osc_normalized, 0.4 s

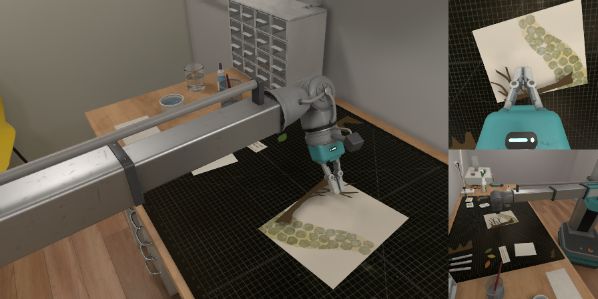R 472 -895 73, -45 -21 -87, -43 90 0, 1. Camera -84 -685 589, 81 2 -58, -4 -100 -8

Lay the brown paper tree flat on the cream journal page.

[-0.235, -0.110, -0.110, 0.172, -0.347, -0.001, 1.00]
